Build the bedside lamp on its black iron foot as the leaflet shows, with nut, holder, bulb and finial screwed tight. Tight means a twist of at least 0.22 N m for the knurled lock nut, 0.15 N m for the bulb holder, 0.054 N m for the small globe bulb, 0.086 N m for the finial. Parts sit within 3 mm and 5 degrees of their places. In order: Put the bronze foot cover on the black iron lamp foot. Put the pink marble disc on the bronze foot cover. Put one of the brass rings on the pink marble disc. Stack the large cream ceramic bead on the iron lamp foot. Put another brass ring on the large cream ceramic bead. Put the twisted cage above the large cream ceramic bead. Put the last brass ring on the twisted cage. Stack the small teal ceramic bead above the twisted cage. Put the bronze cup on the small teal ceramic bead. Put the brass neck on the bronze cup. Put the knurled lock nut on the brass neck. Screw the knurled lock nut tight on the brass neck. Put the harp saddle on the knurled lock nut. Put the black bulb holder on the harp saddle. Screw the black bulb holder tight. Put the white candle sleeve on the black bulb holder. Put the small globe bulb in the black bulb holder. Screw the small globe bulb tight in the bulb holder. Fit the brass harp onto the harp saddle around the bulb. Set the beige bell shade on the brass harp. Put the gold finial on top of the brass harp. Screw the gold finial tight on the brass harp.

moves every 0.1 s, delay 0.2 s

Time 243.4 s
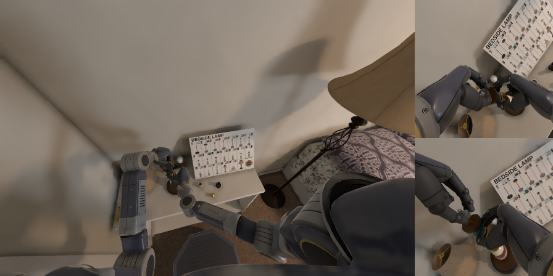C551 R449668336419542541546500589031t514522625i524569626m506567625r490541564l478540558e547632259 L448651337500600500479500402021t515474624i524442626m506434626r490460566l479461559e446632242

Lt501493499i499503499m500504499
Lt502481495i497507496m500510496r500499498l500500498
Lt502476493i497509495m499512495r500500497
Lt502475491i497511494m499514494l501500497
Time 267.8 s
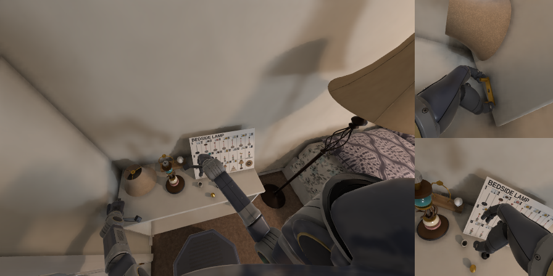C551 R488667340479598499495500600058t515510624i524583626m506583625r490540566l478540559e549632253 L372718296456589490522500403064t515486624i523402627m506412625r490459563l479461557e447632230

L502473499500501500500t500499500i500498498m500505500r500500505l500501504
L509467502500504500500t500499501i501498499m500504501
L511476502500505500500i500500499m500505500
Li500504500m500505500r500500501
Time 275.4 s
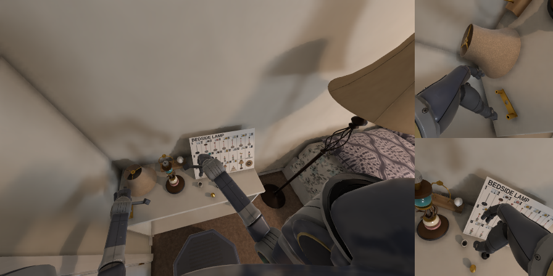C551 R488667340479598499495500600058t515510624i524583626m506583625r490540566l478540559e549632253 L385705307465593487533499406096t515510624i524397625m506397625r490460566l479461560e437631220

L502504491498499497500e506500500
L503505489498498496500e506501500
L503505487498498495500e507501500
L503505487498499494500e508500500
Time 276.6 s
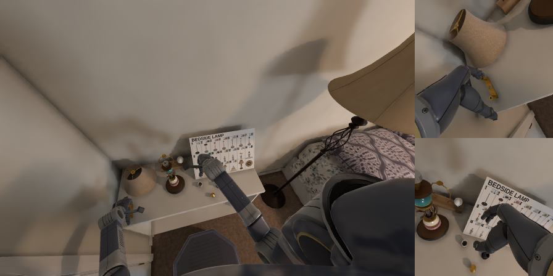C551 R488667340479598499495500600058t515510624i524583626m506583625r490540566l478540559e549632253 L390711295488598483534488407096t515510624i524397625m506397625r490460566l479461560e446631220

L502496501504501495500
L500495502505501496500e505501506
L499494502505501497500e506501506
L498493501505501498500e504500505
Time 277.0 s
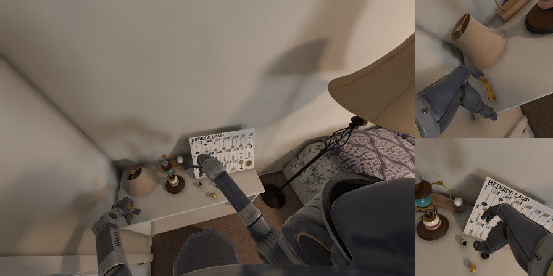C551 R488667340479598499495500600058t515510624i524583626m506583625r490540566l478540559e549632253 L391710295496599489531490405096t515510624i524397625m506397625r490460566l479461560e448631221

L498494502505501498500e503500504
L498495502505500498500e502500504
L498495502504500499500
L498496501502501500500
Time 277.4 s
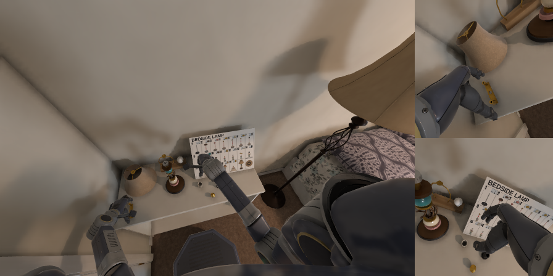C551 R488667340479598499495500600058t515510624i524583626m506583625r490540566l478540559e549632253 L390707297499600496530497405096t515510624i524397625m506397625r490460566l479461560e450631224

L499497500502501500500
hold
hold
L497506501500499500500
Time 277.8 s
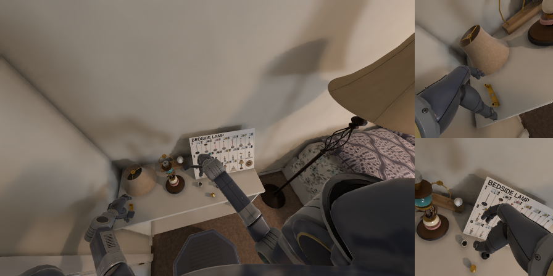C551 R488667340479598499495500600058t515510624i524583626m506583625r490540566l478540559e549632253 L389706298500600500529500404096t515510624i524397625m506397625r490460566l479461560e450632224

L493513503500498500500
L492517503500497500500
L493518503
L496518501500499500500
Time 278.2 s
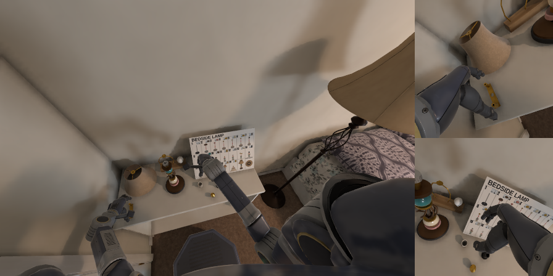C551 R488667340479598499495500600058t515510624i524583626m506583625r490540566l478540559e549632253 L387710299500600500531500405096t515510624i524397625m506397625r490460566l479461560e449632227

L499515500
L500509499
L500503499
hold
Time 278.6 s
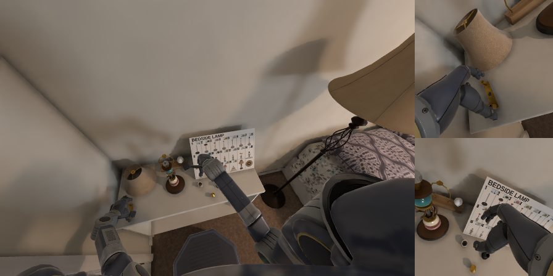C551 R488667340479598499495500600058t515510624i524583626m506583625r490540566l478540559e549632253 L386717299501600500532500405096t515510624i524397625m506396625r490460566l479461560e447632232

L501500500
hold
hold
hold
L502499498
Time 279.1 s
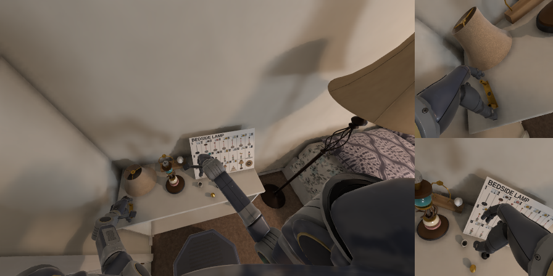C551 R488667340479598499495500600058t515510624i524583626m506583625r490540566l478540559e549632253 L386718299500600500532500405096t515510624i524397625m506396625r490460566l479461560e446632232

L503499497500499500500
L503499497
hold
hold
hold
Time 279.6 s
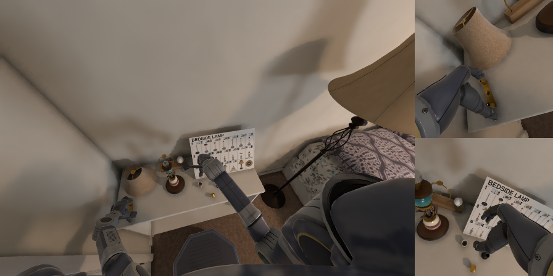C551 R488667340479598499495500600058t515510624i524583626m506583625r490540566l478540559e549632253 L386718299500600500533500406096t515510624i524397625m506396625r490460566l479461560e447632231

Lt500494500i500506500m500506500
hold
Lt500494500i500506500
Lt500494500i500505500m501506500
Lt500493500i500506500
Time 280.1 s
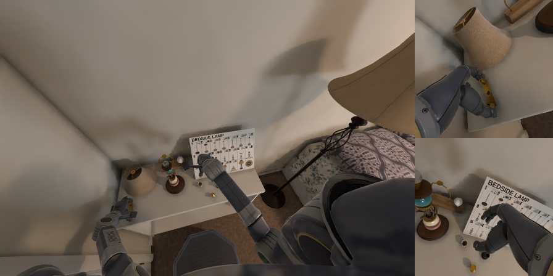C551 R488667340479598499495500600058t515510624i524583626m506583625r490540566l478540559e549632253 L386718299500600500533500406088t515505624i524402625m506401625r490460566l479461560e447632231

Lt500493500i500506500m500506500
Lt500494500i500506500m500505500
Lt500499500i500506500m500505500
Lt500498500i500501500m500501500
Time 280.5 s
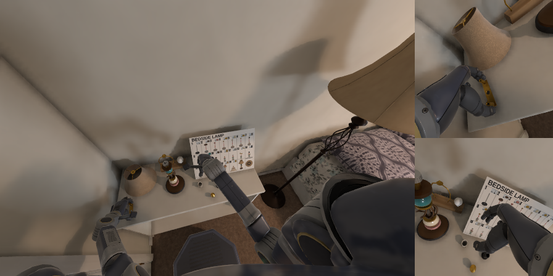C551 R488667340479598499495500600058t515510624i524583626m506583625r490540566l478540559e549632253 L386718299500600500533500406074t515497624i524410625m506407625r490460566l479461560e447632231

Lt500492500i500501500m500502500r500500499l500500499
Lt500486500i499502500m500504500r500500497l500500498
Lt500485500i499505500m500506500l501500497
L500496500t500487501m500507500r500500497
L500490500t501487500i499507500m500510499r500500497l501499497
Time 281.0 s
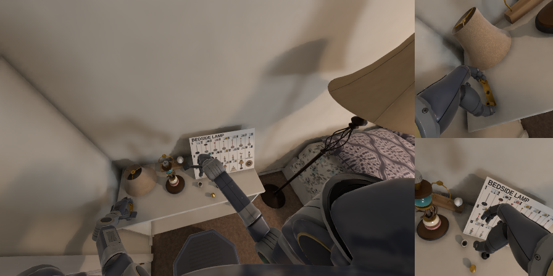C551 R488667340479598499495500600058t515510624i524583626m506583625r490540566l478540559e549632253 L386718299500600500533500406071t515496624i524411625m506407625r490460565l478461559e447632231

L501481500i499505500m501511499
L503471500500501500500r500500497l500500498
L507465505500505500500i499501500r500500497l500500498
L513462514500512500500
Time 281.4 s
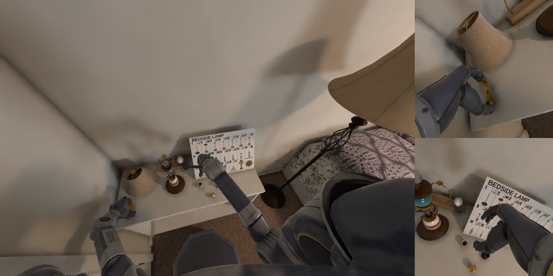C551 R488667340479598499495500600058t515510624i524583626m506583625r490540566l478540559e549632253 L386713299500600500533500406066t515493624i524416625m505407625r490460561l479460555e448632229

L517461519500516500500t499490500m502509500r500499497l500499498
L519461522500518500500
L520462522500518500500
L520462522500518500500m502510499r500499499l500499499
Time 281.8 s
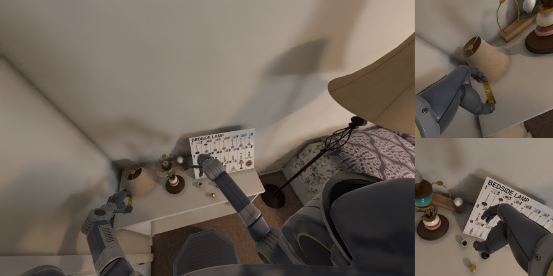C551 R488667340479598499495500600058t515510624i524583626m506583625r490540566l478540559e549632253 L390699303500600500521500402064t516492624i524417625m505408625r490460559l479460553e449632227

L520462522500518499500
L520462522500519499500
L519462522500518500500r499499499
L519462522500518500500
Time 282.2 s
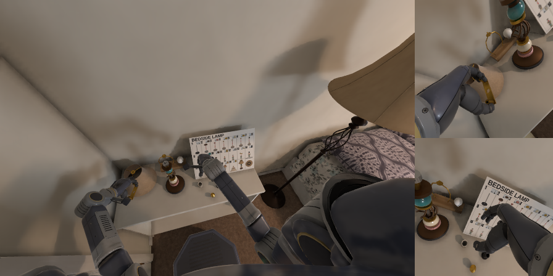C551 R488667340479598499495500600058t515510624i524583626m506583625r490540566l478540559e549632253 L400680314500600500490500400064t515491625i524417625m505407625r490458557l478459551e446632232

L520463521500518499500
L520465520500518499500
L521468519500518500500
L521470517500518500500
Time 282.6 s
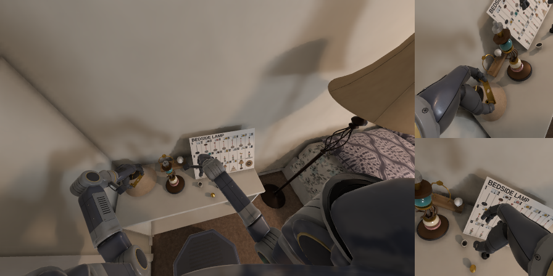C551 R488667340479598499495500600058t515510624i524583626m506583625r490540566l478540559e549632253 L408664324500600500463500407064t515492625i524418625m505407625r490458556l478459551e441631243

L521472516500518499500
L521475514500518499500
L522478513500518500500
L522481511500518500500e490491521
